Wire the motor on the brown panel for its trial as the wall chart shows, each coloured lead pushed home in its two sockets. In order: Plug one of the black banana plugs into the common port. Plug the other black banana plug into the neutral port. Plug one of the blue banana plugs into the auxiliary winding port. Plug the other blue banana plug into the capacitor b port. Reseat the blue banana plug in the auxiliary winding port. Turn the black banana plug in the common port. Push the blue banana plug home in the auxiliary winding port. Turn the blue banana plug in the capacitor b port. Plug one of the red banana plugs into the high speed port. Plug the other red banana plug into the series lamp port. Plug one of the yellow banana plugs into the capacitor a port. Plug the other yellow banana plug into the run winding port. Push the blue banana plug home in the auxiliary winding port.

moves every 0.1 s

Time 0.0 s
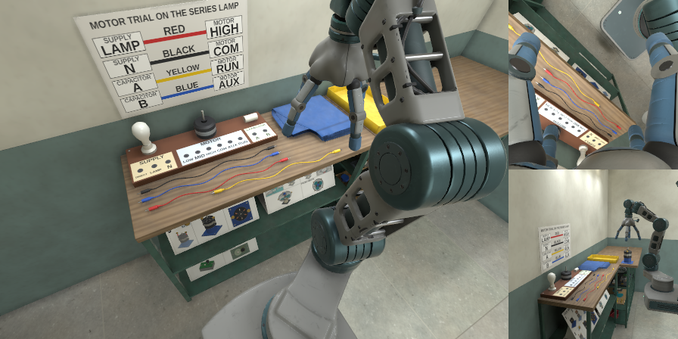C548 R538581360500600500410500455160t500407658i593500658m500593658r407500658e549553299

Rt500501500i499500500m500499500r501500500
Rt500512500i488500500m500488500r512500500
R499500501
R499500502t500511499i489500499m500489499r511500499
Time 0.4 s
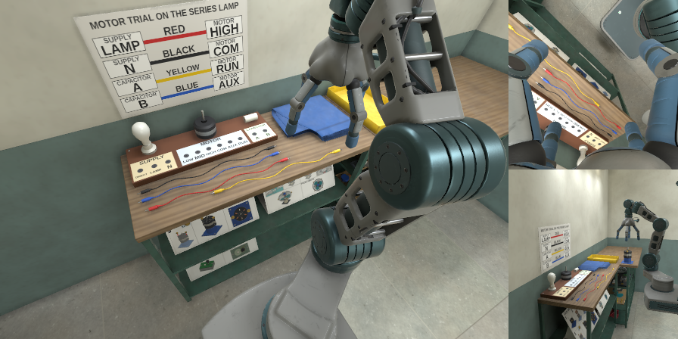C548 R538581360500600500410500455145t500418658i583500658m500583658r417500658e549553299

Rt500511499i490500499m500490499r510500499
Rt500512500i489500500m500489500r511500500
Rt500512500i488500500m500488500r512500500
Rt500513500i488500500m500488500r512500500
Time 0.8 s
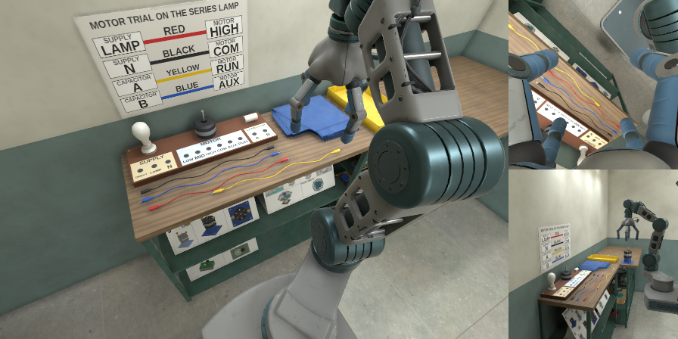C548 R537581360500600500410500455118t500433657i570500658m500570658r430500658e549553300

Rt500512500i488500500m500488500r512500500
R500495500t500512500i488500500m500488500r512500500e500495500
R500487500t500512500i488500500m500488500r512500500e500487500
R500479500t500512500i488500500m500488500r512500500e500480500
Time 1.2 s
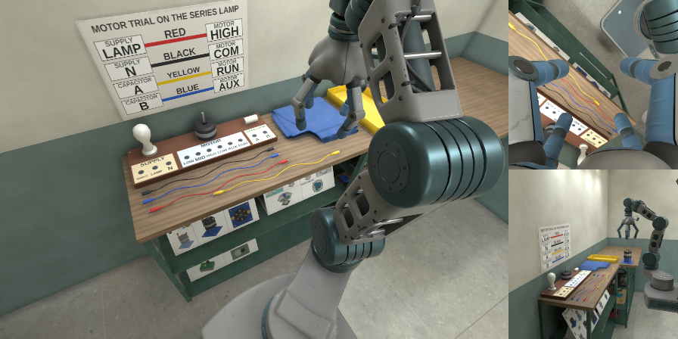C548 R538581360500600500410500455088t500449657i555500658m500555658r445500658e549554300

R500475500t500512500i488500500m500488500r512500500e499478501
R500473500t500512500i488500500m500488500r512500500e499478503
R500476500t500512500i488500500m500488500r512500500e500479502
R500481500t500512500i487500500m500487500r513500500e501479499
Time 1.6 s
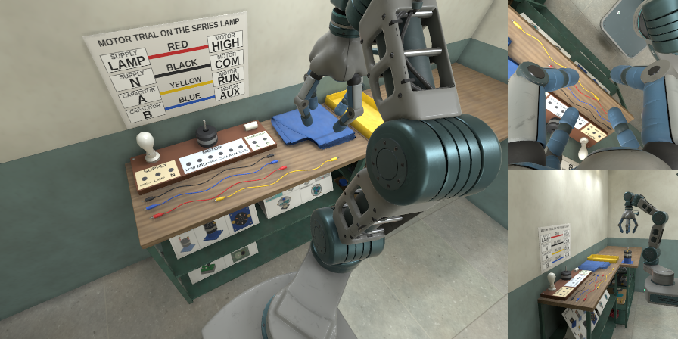C548 R538580360500600500410500455058t500464658i541500658m500541658r459500658e549554301

R500487500t500512500i487500500m500487500r513500500e501480496
Rt500512500i487500500m500487500r513500500
Rt500505500i487500500m500487500r513500500
Rt500504500i494500500m500494500r506500500
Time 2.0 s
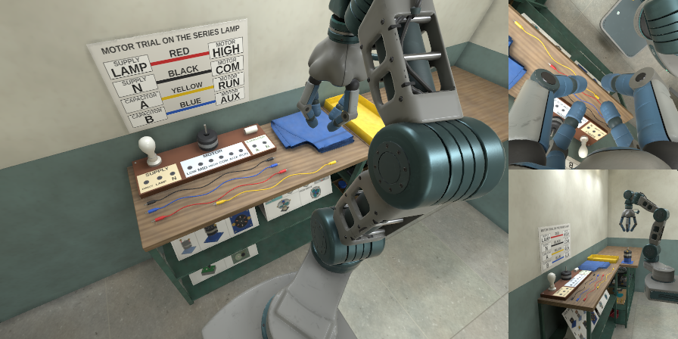C548 R538582360500600500410500455031t500476658i526500658m500526658r474500658e549553299

Rt500501500
Rt500506498i494500497m500494497r506500497
Rt500501499i497500499m500497499r503500499 B502500498
Rt500503499i493500498m500493498r507500498 B509500486
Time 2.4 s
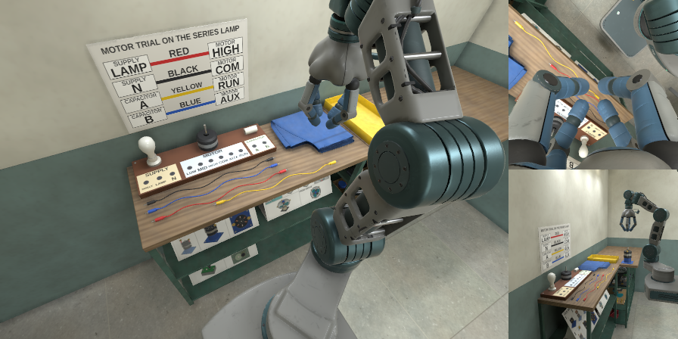C548 R537581360500600500410500455023t500479656i521500656m500521656r479500656e549553300

Rt500505498i491500496m500491496r509500496 B519499471
Ri491500496m500491496r509500496 B525499462
Rt500497501i504500502m500504502r496500502 B523499468
B512500484
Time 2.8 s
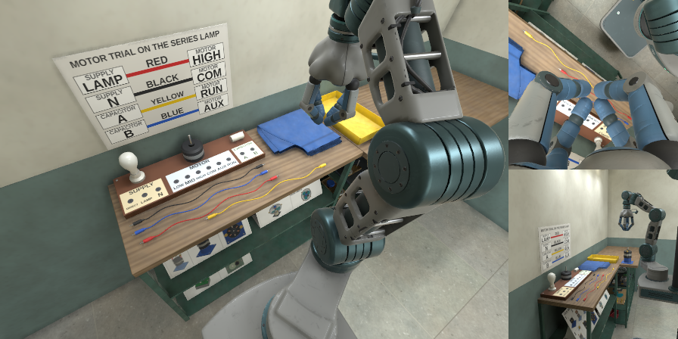C548 R538582360500600500410500455017t500481656i517500655m500517655r483500655e549553298

hold
hold
Rt500499501
hold
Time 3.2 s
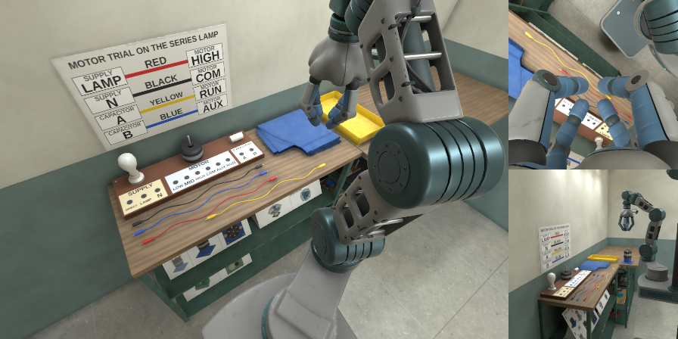C548 R538581360500600500410500455024t500478657i521500657m500521657r479500657e549553299

hold
hold
hold
hold
R499501502500501500500
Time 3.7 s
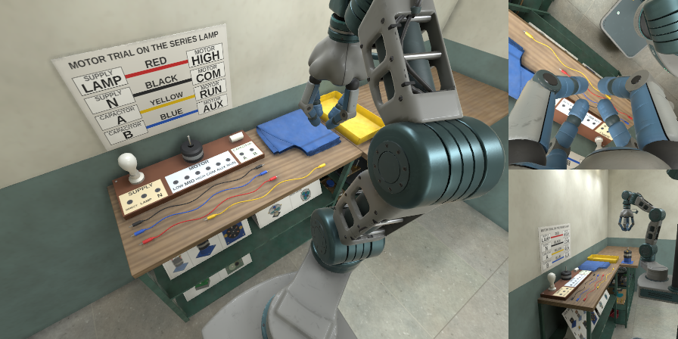C548 R537581360500600500410500456025t500478658i521500657m500521657r479500657e549553300

R498503507500504500500
R496508514500509500500
R493513522501514501500e499498512
R490517530502519501500e499498517
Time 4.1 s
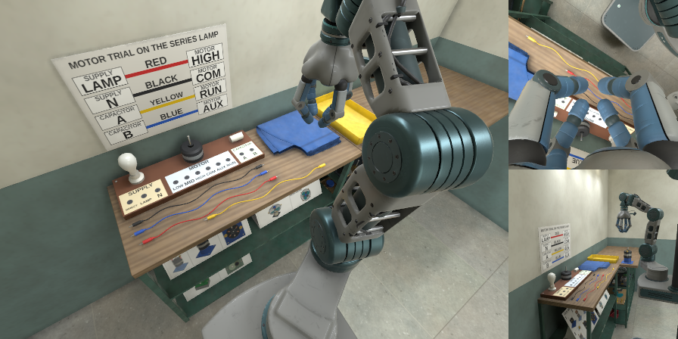C548 R535585368499600501405500470025t500478658i521500657m500521657r479500657e548553303

R489522536502523501500e497498521
R486528541502527501500e495498525
R484534544502531501500e494499528
R483540546502535502500e492501531
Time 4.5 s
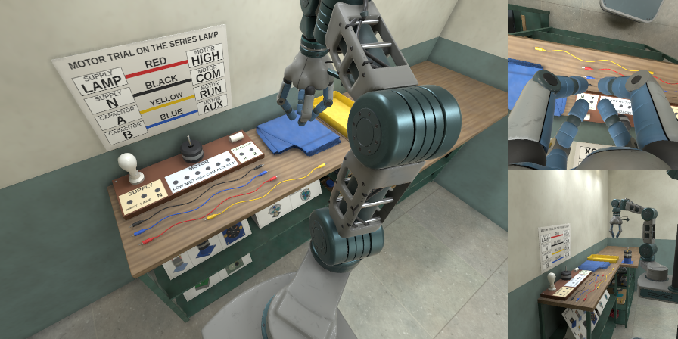C548 R529598385499600503401499511025t500478658i522500657m500521657r479500657e546552314

R481545547503538502500e491503532
R480550547503539501500e490506533
R480554544504540502500e489508533
R481557541504541502500e489510532
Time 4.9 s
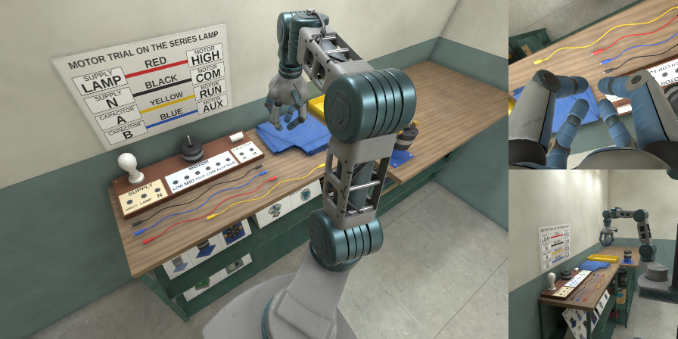C548 R521620404500600506423496564025t500478658i522500657m500522657r478500657e541554329

R482558537505540503500e488511531
R483559532505539503500e488513529
R485558527505537503500e488514527
R487555522505534503500e488515525
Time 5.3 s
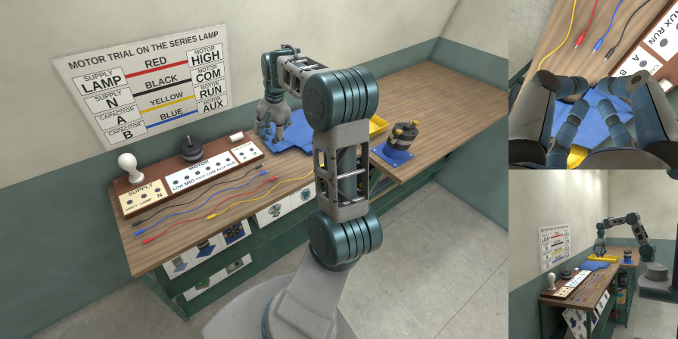C548 R514645417501599511469490594025t500478658i522500657m500522657r478500657e535560342

R489551517505531503500e489515521
R490546512504528503500e490515518
R493539509504524502500
R494532507504519502500
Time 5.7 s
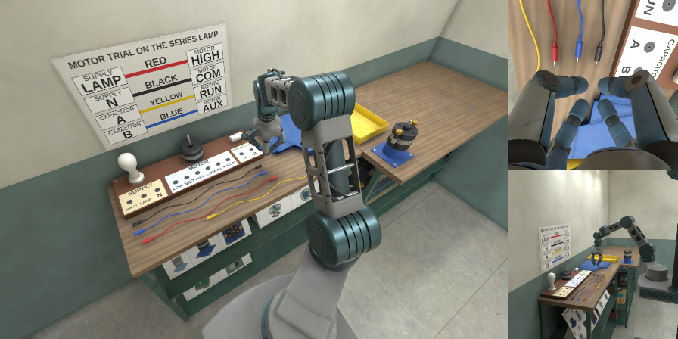C548 R510663422504599515507485599025t500478658i522500657m500522657r478500657e530567351

R495524505503514502500
R498517502502510502500
R499509500501505501500
hold
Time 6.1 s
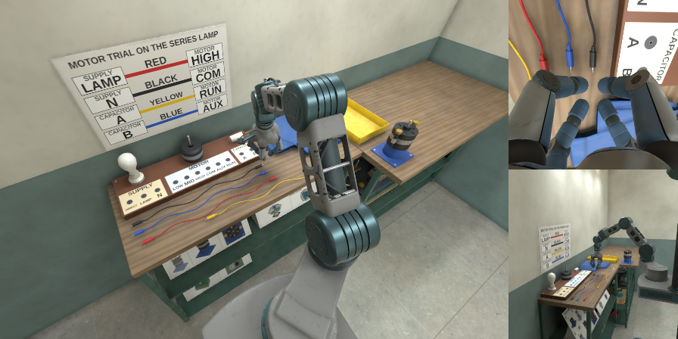C548 R509669423504598517519483597025t500478658i522500657m500522657r478500657e528569354

hold
hold
R497507499
R493515498
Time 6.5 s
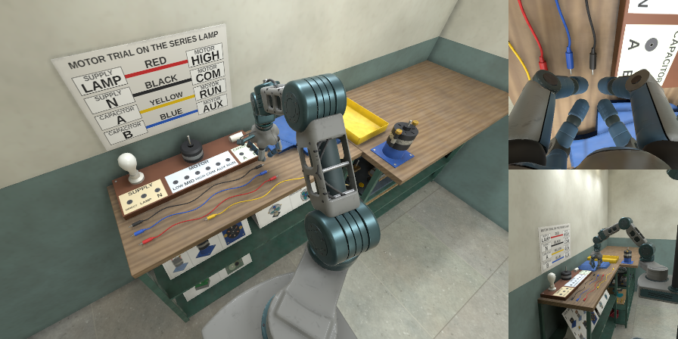C548 R508671423504598517519483597025t500478658i522500657m500522657r478500657e528569354

R489522497
R488524496
R488523496
R490520497
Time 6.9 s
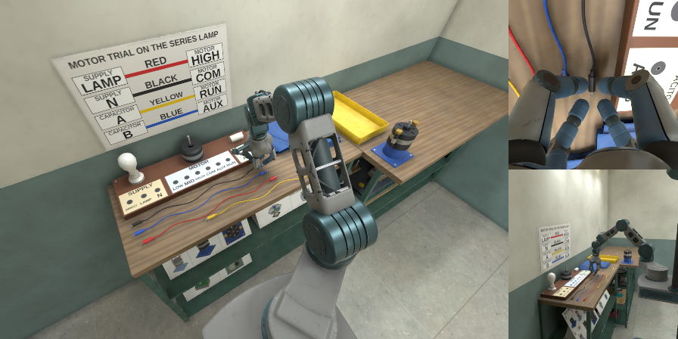C548 R504681422504599517519483597025t500478658i522500657m500522657r478500657e524573357

R494517498
R498513499
R500508500
R500505500
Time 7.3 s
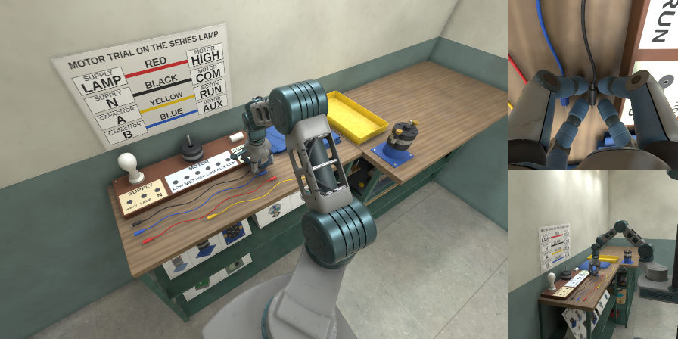C548 R502685421504598517519483597024t500478657i522500657m500522657r478500657e522575359

hold
hold
hold
R501496501501499499500e503500496
R501488502t500498501
